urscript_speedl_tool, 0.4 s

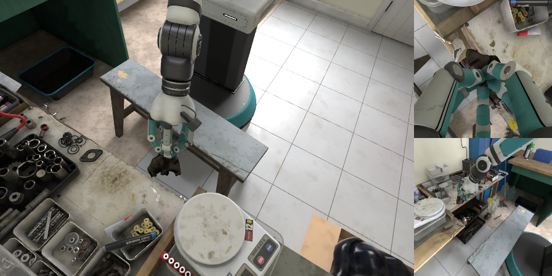R -47 509 292, -8 87 -48, -90 15 42, 3, tips 0 -7 142, 10 -5 144, 7 8 144, -6 9 144, -9 -5 144. Camera 1259, 7 83 55, 100 -9 0

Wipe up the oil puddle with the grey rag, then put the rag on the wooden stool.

speedl(in_tool([-0.081, -0.021, -0.053, 0.02, -0.03, -0.06]), a=5)
rq_move(219)
set_thumb([0.000, 0.000, 0.000])
set_index([0.000, 0.000, 0.000])
set_middle([0.000, 0.000, 0.000])
set_ring([0.000, 0.000, 0.000])
set_little([0.000, 0.000, 0.000])
